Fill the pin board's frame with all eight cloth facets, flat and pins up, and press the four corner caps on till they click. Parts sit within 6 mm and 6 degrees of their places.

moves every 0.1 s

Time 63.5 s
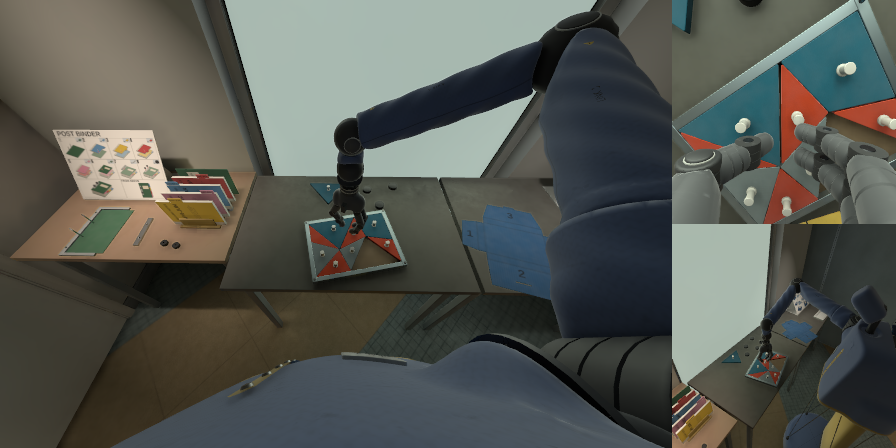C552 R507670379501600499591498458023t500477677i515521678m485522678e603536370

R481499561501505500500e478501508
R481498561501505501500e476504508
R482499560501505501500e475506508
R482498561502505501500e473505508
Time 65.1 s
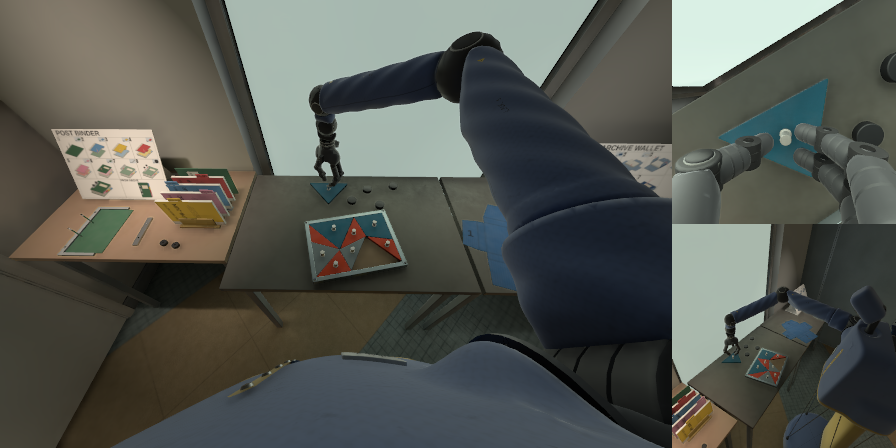C553 R488675444500600500583500445022t500477677i515521678m485522678e565544379

R499500499
R499504499500501500500
R500508498
R500513498
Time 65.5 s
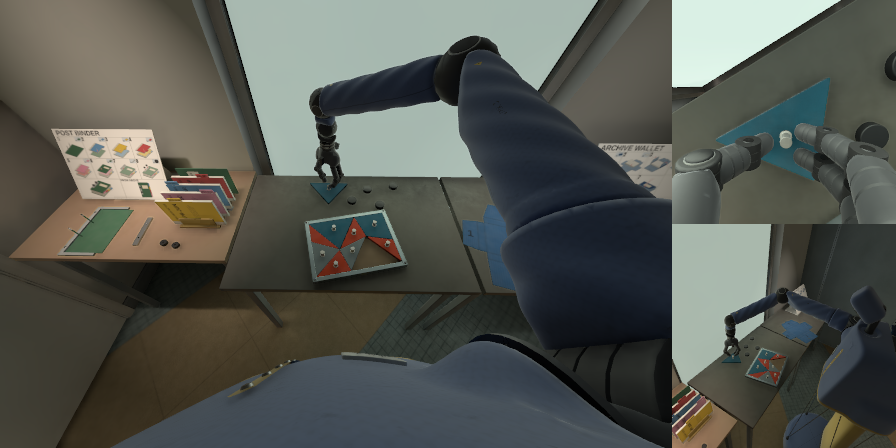C553 R488678444500600500583500444022t500477677i515521678m485522678e564546379

R500515499
R499514499
R499509499t500505500i500496500m500496500
R499503499i500495500
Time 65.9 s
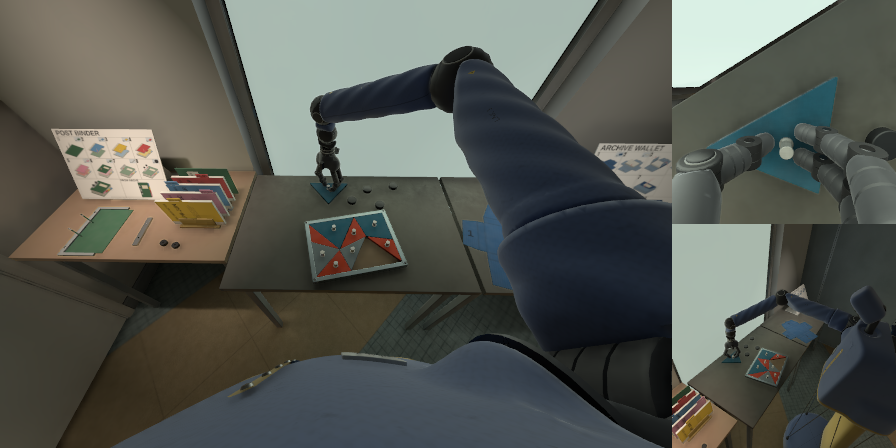C553 R488683444500600500583500444021t500478677i515521678m485522678e563550379

Rt500505500m500496500
Rt500505500i500495500m500496500
Rt500505500i500495500m500496500
Rt500505500i500495500m500496500
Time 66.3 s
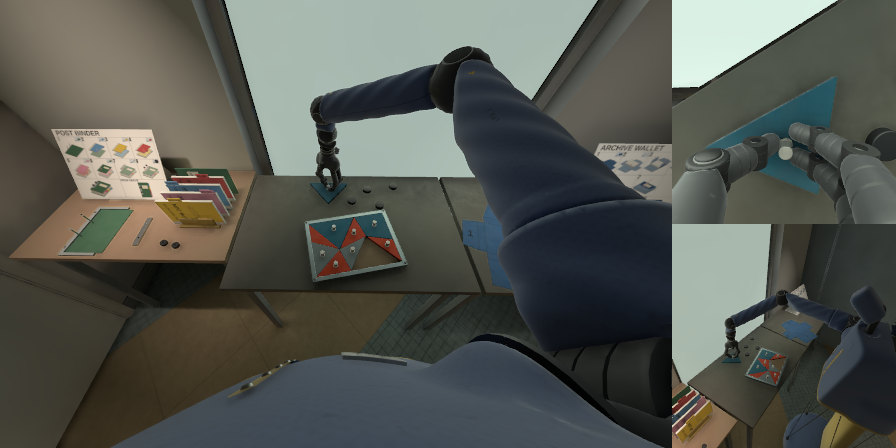C553 R488683444500600500583500444008t500485677i515514678m485516678e563550379

Rt500505500i500495500m500495500
Rt500501500i500495500m500501500
Ri500495500
Rt500504498i500499499m500497499
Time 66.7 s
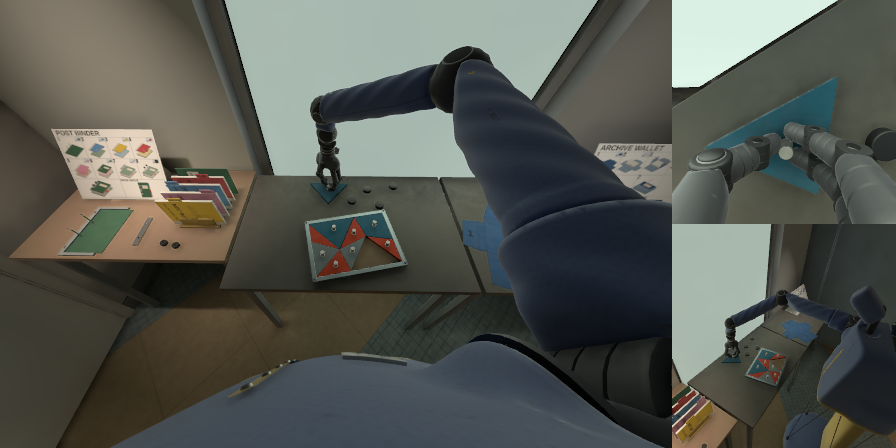C553 R488683444500600500583500444004t500486677i515508678m485517678e563550379

R500498498t500505498i500500499m500495499
R500491498
R499482499
R499472499t500503499e502483500
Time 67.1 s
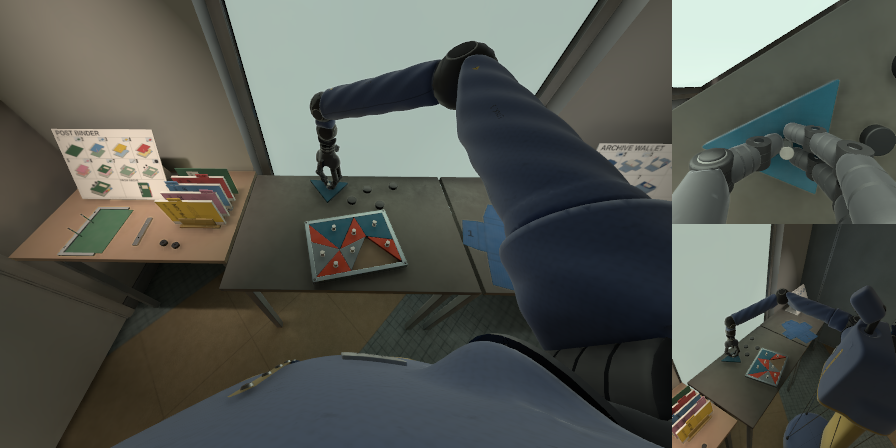C553 R488679444500600500583500444002t500488676i515509677m485516679e564548379

R500467497500501500500
R505469486500507500500m500495498
R511476473500514500500
R517486460500525500500e543505494
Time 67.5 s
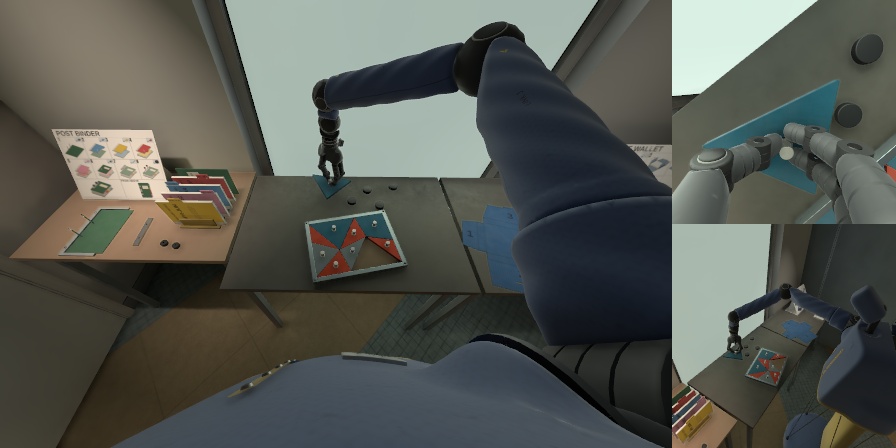C553 R491669438500600501577501436002t500488677i515509677m485516678e573540378

R521493453500535500500e546515493
R522498452499540500500e544516492
R519497455499542500500
R518501456499543500500
